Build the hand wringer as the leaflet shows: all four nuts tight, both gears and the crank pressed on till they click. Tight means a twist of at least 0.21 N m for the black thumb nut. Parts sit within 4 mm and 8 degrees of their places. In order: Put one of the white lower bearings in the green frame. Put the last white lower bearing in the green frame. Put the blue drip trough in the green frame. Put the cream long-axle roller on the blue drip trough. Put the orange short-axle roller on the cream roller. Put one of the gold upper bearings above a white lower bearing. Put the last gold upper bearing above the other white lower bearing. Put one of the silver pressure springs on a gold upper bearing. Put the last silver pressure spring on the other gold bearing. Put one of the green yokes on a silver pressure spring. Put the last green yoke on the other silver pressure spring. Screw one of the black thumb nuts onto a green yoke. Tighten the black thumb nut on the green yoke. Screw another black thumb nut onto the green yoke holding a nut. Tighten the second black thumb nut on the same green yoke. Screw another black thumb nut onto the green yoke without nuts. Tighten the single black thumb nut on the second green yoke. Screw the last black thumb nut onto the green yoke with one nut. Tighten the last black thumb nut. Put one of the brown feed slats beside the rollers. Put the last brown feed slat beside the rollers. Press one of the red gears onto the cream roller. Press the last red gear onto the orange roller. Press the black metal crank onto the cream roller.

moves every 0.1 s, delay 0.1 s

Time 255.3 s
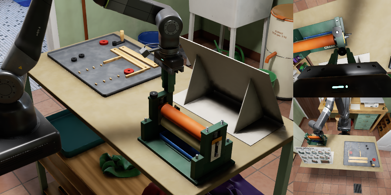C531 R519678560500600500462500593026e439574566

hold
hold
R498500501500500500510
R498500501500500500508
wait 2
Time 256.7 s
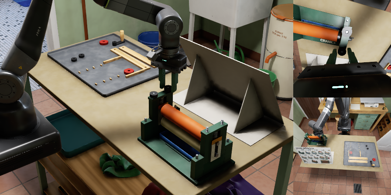C531 R519678560500600500409500541034e439574566

R499499500500448500500
R499499500500449500500
R498499500500449500500
R498499500500448500500
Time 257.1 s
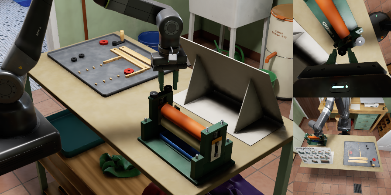C531 R519678560500600500406500465034e439574566

R499499500500448500500
R499499500500448500500
R498499500500449500500
R498499500500449500500
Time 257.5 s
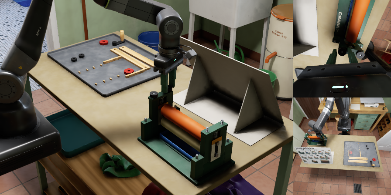C531 R519678560500600500458500409034e439574566

R499499500500448500500
R499499500500448500500
R498499500500449500500
R498499500500449500500
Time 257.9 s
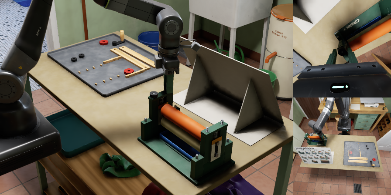C531 R519678560500600500534500406034e439574566

R499499500500448500500
R499500500500448500500
R499500500500448500500
R498499501500449500500
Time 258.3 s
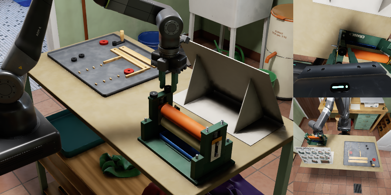C531 R519679560500600500591500458034e439574566

R498499501501449500500
R498499500501448500500
R499499499500448499500
R499499500500449499500
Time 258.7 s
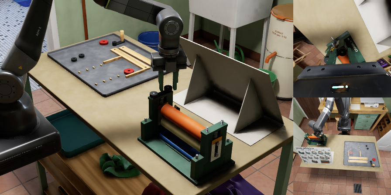C531 R519679560500600500594500534034e439574566

R498499501500449500500
R499499500500448500500
R499499500500448500500
R498499500500449500500
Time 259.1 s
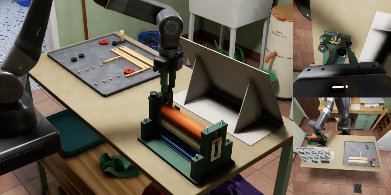C531 R519678560500600500543500590034e439574566

R498499500500460499500
R499499500500480499500
R499499500500495500500
hold
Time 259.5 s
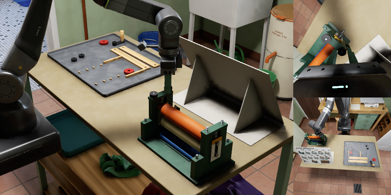C531 R519678560500600500508500600034e439574566

R498499500500501500465
R498499500
hold
hold
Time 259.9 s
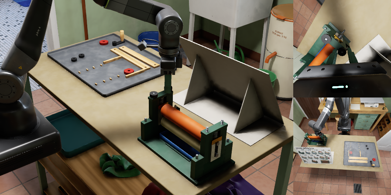C531 R519678560500600500508500600034e439574566

hold
hold
R499499501500511500500
R499499501500532500500
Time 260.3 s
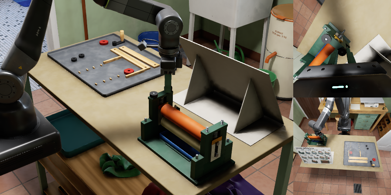C531 R519678560500600500515500599027e439574566

R499499500500547500500
R499499500500551500500
R499499500500552500500
R499499500500552500500
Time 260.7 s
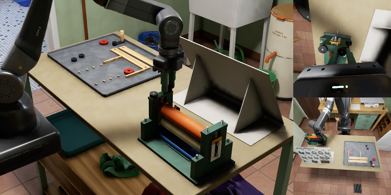C531 R519678560500600500578500563027e439574566

R499499500500552500500
R499499500500552500500
R498499500500551500500
R498499500500551500500
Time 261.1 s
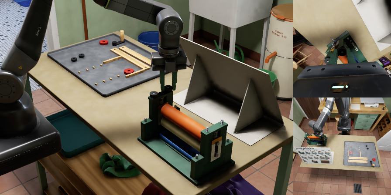C531 R519678560500600500600500490027e439574566

R498499500500552500500
R498499500500552500500
R498499500500552500500
R498499500500552500500
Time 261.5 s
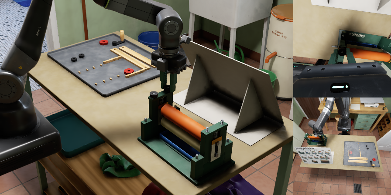C531 R519679560500600500564500423027e439574566

R498499500500551500500
R498499500500551500500
R498499500500552500500
R498499500500552500500
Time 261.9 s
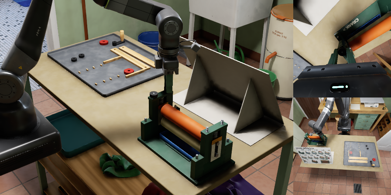C531 R519679560500600500491500400027e439574566

R498499501500552501500
R498499501500551501500
R498499501500551500500
R498499501500552500500
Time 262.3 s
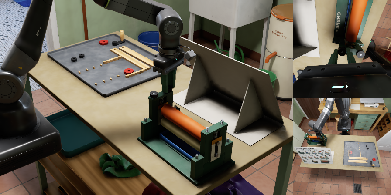C531 R519679560500600500424500435027e439574566

R498499501500552500500
R498499501500552500500
R498499501500552500500
R498499501500551500500
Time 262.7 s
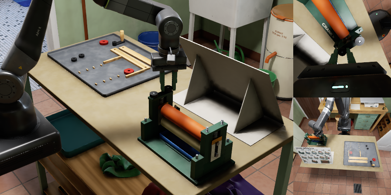C531 R519679560500600500400500508027e439574566

R498499501500551500500
R498499501500552500500
R498499501500552500500
R499499501500552500500
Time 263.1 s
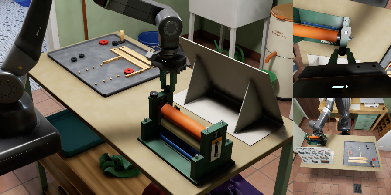C531 R519679560500600500435500576027e439574566

R499499501500540500500
R499499501500519500500
hold
hold
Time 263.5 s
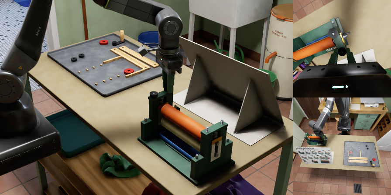C531 R519679560500600500466500594027e439574566

R499499501500500500510
R499499501500500500508
hold
hold
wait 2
